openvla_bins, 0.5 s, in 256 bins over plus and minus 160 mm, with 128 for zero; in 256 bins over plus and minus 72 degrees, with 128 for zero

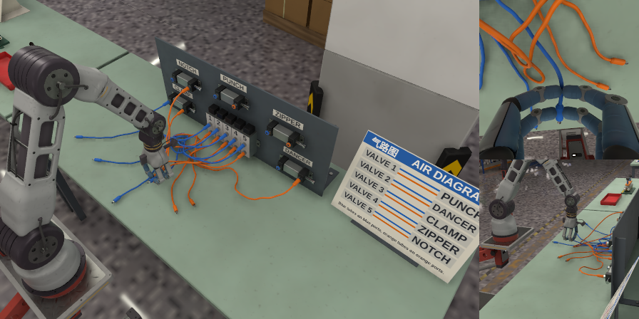R -288 64 1316, -4 71 70, 69 53 -49, 0, tips 18 -3 131, 18 12 129, -18 12 131, -18 -11 131. Base. Camera 1089, -2 -67 -74

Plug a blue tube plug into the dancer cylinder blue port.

126 134 138 129 130 131 1 128 129 127 128 127 127 128 127 127 128 129 127 128 128 128
